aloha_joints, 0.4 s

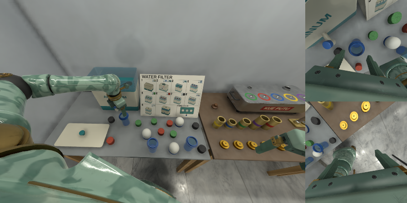R joints 94 72 -88 124 -126 110 -163, 385 -318 270, 0 0 -100, 0 -100 0, 110. L joints 71 72 -85 114 101 -90 47, 396 355 146, 1 -1 -100, -39 -92 0, 66. Torso joints 344. Base. Head 24 48. Camera 136 32 639, 61 27 -74, 41 -91 0
[1.239, 1.254, -1.479, 1.994, 1.764, -1.566, 0.826, 0.60, 1.638, 1.252, -1.533, 2.171, -2.205, 1.914, -2.840, 1.00, 0.344, 0.000, 0.000, 0.000, 0.417, 0.837]

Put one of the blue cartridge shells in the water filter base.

[1.172, 1.210, -1.495, 1.935, 1.679, -1.484, 0.795, 0.60, 1.638, 1.253, -1.533, 2.171, -2.205, 1.914, -2.840, 1.00, 0.344, 0.000, 0.000, 0.000, 0.417, 0.837]
